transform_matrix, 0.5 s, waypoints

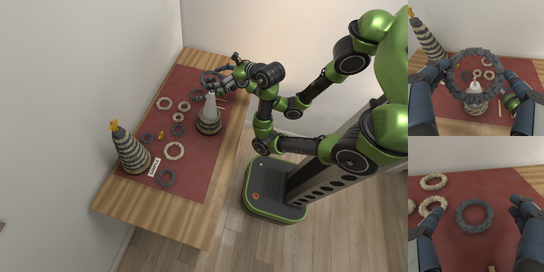R 689 -182 904, 88 -17 -44, -15 -98 9, 114, tips 0 -66 145, 12 65 146, -12 65 147. L 582 -3 1180, 86 9 -50, 6 -99 -8, 98, tips 0 58 145, 12 -52 148, -12 -62 146. Base. Camera 461 610 1771, 12 -49 -86, -96 -29 3
right matrix: 0.450 -0.147 0.881 0.689 0.018 -0.985 -0.173 -0.182 0.893 0.094 -0.440 0.904; gripper: 0.114; thumb: 0.000 -0.066 0.145; index: 0.012 0.065 0.146; middle: -0.012 0.065 0.147
left matrix: 0.506 0.060 0.860 0.582 -0.043 -0.995 0.095 -0.003 0.861 -0.085 -0.501 1.180; gripper: 0.098; thumb: 0.000 0.058 0.145; index: 0.012 -0.052 0.148; middle: -0.012 -0.062 0.146
base: 0.000 0.000 0.000

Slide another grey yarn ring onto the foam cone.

right matrix: 0.450 -0.169 0.877 0.698 0.009 -0.981 -0.194 -0.180 0.893 0.095 -0.440 0.897; thumb: 0.000 -0.067 0.146; middle: -0.012 0.066 0.147
left matrix: 0.600 0.052 0.798 0.581 -0.036 -0.995 0.092 -0.003 0.799 -0.084 -0.595 1.011; gripper: 0.083; thumb: 0.000 0.051 0.147; index: 0.012 -0.053 0.148; middle: -0.012 -0.049 0.148
